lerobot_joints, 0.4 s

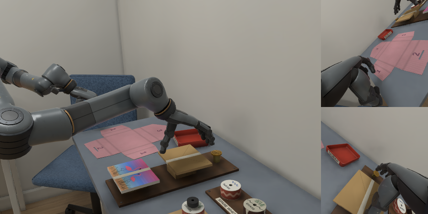R joints -7 65 0 106 44 -57 33, 534 -507 77, 2 -1 -100, 97 -26 2, 96, tips 17 -25 116, 31 119 115, 6 120 117, -19 119 113. L joints 37 46 -70 127 13 -67 61, 460 -13 57, 8 -4 -100, -86 50 -9, 24, tips 17 -18 108, 26 -74 109, 6 -44 75, -13 -40 67. Torso joints 647. Base. Camera -36 -1189 511, 55 77 -33, 80 -60 -6
{"right_j1.pos": -7.0, "right_j2.pos": 64.7, "right_j3.pos": 0.3, "right_j4.pos": 106.2, "right_j5.pos": 44.1, "right_j6.pos": -57.2, "right_j7.pos": 33.1, "right_grip.pos": 100, "right_thumb_x.pos": 16.6, "right_thumb_y.pos": -24.6, "right_thumb_z.pos": 116.2, "right_index_x.pos": 30.5, "right_index_y.pos": 119.2, "right_index_z.pos": 115.5, "right_middle_x.pos": 5.6, "right_middle_y.pos": 119.7, "right_middle_z.pos": 116.6, "right_ring_x.pos": -19.2, "right_ring_y.pos": 118.9, "right_ring_z.pos": 113.0, "left_j1.pos": 37.2, "left_j2.pos": 45.8, "left_j3.pos": -70.0, "left_j4.pos": 127.1, "left_j5.pos": 13.2, "left_j6.pos": -67.1, "left_j7.pos": 61.0, "left_grip.pos": 25, "left_thumb_x.pos": 17.3, "left_thumb_y.pos": -18.4, "left_thumb_z.pos": 107.7, "left_index_x.pos": 26.5, "left_index_y.pos": -74.2, "left_index_z.pos": 109.2, "left_middle_x.pos": 5.6, "left_middle_y.pos": -43.6, "left_middle_z.pos": 75.1, "left_ring_x.pos": -13.1, "left_ring_y.pos": -40.2, "left_ring_z.pos": 66.8, "t1.pos": 647.4, "forward.pos": 0.0, "left.pos": 0.0, "turn_left.pos": 0.0}

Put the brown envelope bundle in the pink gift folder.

{"right_j1.pos": -6.7, "right_j2.pos": 62.2, "right_j3.pos": -2.3, "right_j4.pos": 103.7, "right_j5.pos": 40.5, "right_j6.pos": -54.3, "right_j7.pos": 33.4, "right_grip.pos": 100, "right_thumb_x.pos": 16.5, "right_thumb_y.pos": -25.6, "right_thumb_z.pos": 115.3, "right_index_x.pos": 31.0, "right_index_y.pos": 119.4, "right_index_z.pos": 115.4, "right_middle_x.pos": 5.6, "right_middle_y.pos": 119.9, "right_middle_z.pos": 116.4, "right_ring_x.pos": -19.3, "right_ring_y.pos": 119.4, "right_ring_z.pos": 112.6, "left_j1.pos": 37.2, "left_j2.pos": 45.8, "left_j3.pos": -70.0, "left_j4.pos": 127.0, "left_j5.pos": 13.2, "left_j6.pos": -67.1, "left_j7.pos": 61.0, "left_grip.pos": 25, "left_thumb_x.pos": 17.3, "left_thumb_y.pos": -18.2, "left_thumb_z.pos": 107.7, "left_index_x.pos": 26.4, "left_index_y.pos": -74.8, "left_index_z.pos": 108.7, "left_middle_x.pos": 5.6, "left_middle_y.pos": -43.6, "left_middle_z.pos": 75.8, "left_ring_x.pos": -13.1, "left_ring_y.pos": -39.5, "left_ring_z.pos": 66.8, "t1.pos": 647.5, "forward.pos": 0.1, "left.pos": 0.0, "turn_left.pos": 0.0}
